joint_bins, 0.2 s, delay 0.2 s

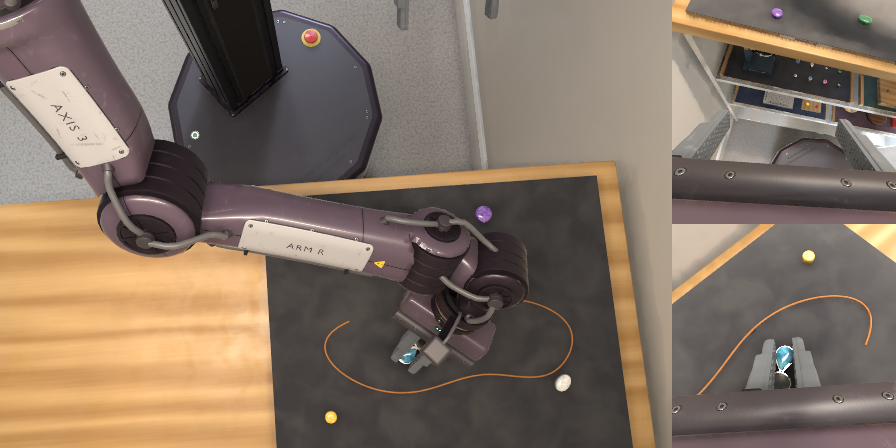R joints 34 13 -56 66 11 -99 -73, 559 -184 36, 14 -60 -79, -97 -24 0, 17. L joints -64 8 11 141 -38 -29 -169, 258 150 108, 55 -40 -73, -53 -85 8, 110. Torso joints 829. Base. Camera 433 -218 840, -9 10 -99, 67 74 2

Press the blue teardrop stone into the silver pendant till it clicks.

128 126 128 124 128 131 129 0 129 128 128 128 128 127 129 255 128 128 128 128
